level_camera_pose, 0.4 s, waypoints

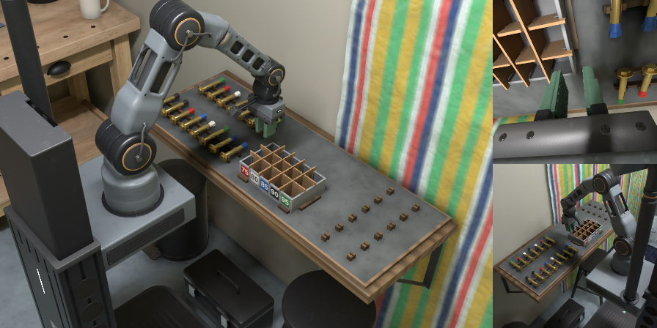R 64 1095 1442, 0 100 -1, -66 1 75, 22. Base. Camera 1216, 1 65 76, 100 -1 0
R516774611500600499434501575022 B500500500

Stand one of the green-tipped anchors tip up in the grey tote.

R528780649500600500434500575029
